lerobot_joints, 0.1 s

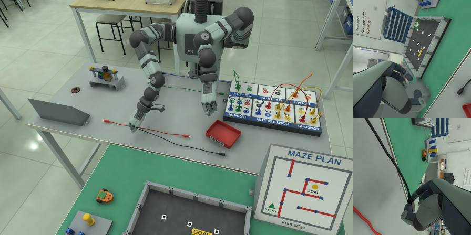R joints 113 7 44 76 63 13 -31, 631 -203 55, -1 -50 -86, 100 -2 0, 2, tips 15 28 90, 15 48 91, 6 37 53, -8 35 48. L joints 137 6 44 69 64 -16 -40, 628 172 261, 0 35 -94, -100 1 0, 14, tips 15 -21 90, 14 -58 91, 5 -36 62, -8 -34 55. Torso joints 646. Base. Camera 1284 257 925, -65 -23 -73, -28 96 -5
{"right_j1.pos": 113.1, "right_j2.pos": 7.0, "right_j3.pos": 43.7, "right_j4.pos": 75.7, "right_j5.pos": 63.5, "right_j6.pos": 13.1, "right_j7.pos": -30.9, "right_grip.pos": 3, "right_thumb_x.pos": 15.2, "right_thumb_y.pos": 27.7, "right_thumb_z.pos": 90.0, "right_index_x.pos": 15.4, "right_index_y.pos": 47.8, "right_index_z.pos": 91.1, "right_middle_x.pos": 5.7, "right_middle_y.pos": 36.8, "right_middle_z.pos": 53.4, "right_ring_x.pos": -8.4, "right_ring_y.pos": 34.7, "right_ring_z.pos": 48.2, "left_j1.pos": 137.1, "left_j2.pos": 5.7, "left_j3.pos": 44.0, "left_j4.pos": 69.1, "left_j5.pos": 64.1, "left_j6.pos": -15.8, "left_j7.pos": -39.5, "left_grip.pos": 18, "left_thumb_x.pos": 14.6, "left_thumb_y.pos": -20.6, "left_thumb_z.pos": 90.2, "left_index_x.pos": 14.3, "left_index_y.pos": -58.4, "left_index_z.pos": 91.3, "left_middle_x.pos": 5.3, "left_middle_y.pos": -36.5, "left_middle_z.pos": 62.3, "left_ring_x.pos": -8.5, "left_ring_y.pos": -34.0, "left_ring_z.pos": 55.1, "t1.pos": 645.9, "forward.pos": 0.0, "left.pos": 0.0, "turn_left.pos": 0.0}

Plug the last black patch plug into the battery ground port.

{"right_j1.pos": 116.3, "right_j2.pos": 16.6, "right_j3.pos": 45.9, "right_j4.pos": 82.3, "right_j5.pos": 57.9, "right_j6.pos": 12.1, "right_j7.pos": -30.7, "right_grip.pos": 0, "right_thumb_x.pos": 15.7, "right_thumb_y.pos": 34.5, "right_thumb_z.pos": 87.3, "right_index_x.pos": 16.4, "right_index_y.pos": 41.9, "right_index_z.pos": 88.0, "right_middle_x.pos": 5.7, "right_middle_y.pos": 37.6, "right_middle_z.pos": 52.5, "right_ring_x.pos": -8.4, "right_ring_y.pos": 35.0, "right_ring_z.pos": 47.9, "left_j1.pos": 136.8, "left_j2.pos": 5.8, "left_j3.pos": 43.9, "left_j4.pos": 69.1, "left_j5.pos": 63.8, "left_j6.pos": -15.6, "left_j7.pos": -39.5, "left_grip.pos": 18, "left_thumb_x.pos": 15.1, "left_thumb_y.pos": -19.9, "left_thumb_z.pos": 90.5, "left_index_x.pos": 13.8, "left_index_y.pos": -58.9, "left_index_z.pos": 91.2, "left_middle_x.pos": 5.3, "left_middle_y.pos": -36.5, "left_middle_z.pos": 62.4, "left_ring_x.pos": -8.4, "left_ring_y.pos": -34.0, "left_ring_z.pos": 55.2, "t1.pos": 645.9, "forward.pos": 0.0, "left.pos": 0.0, "turn_left.pos": 0.0}
